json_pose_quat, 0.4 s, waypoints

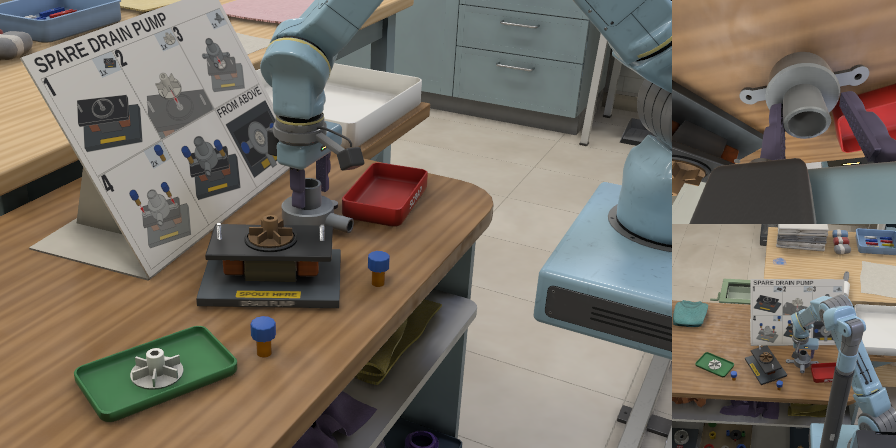R 506 260 49, 1 -1 -100, -2 -100 0, 52. Camera -48 1151 547, 43 -78 -46, -87 -49 1
{"arm": {"position": [0.506, 0.260, 0.049], "rotation": [0.003, 1.000, -0.011, 0.004], "gripper": 0.052}}

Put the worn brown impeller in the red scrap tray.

{"arm": {"position": [0.505, 0.273, 0.092], "rotation": [0.002, 0.999, -0.045, 0.004]}}
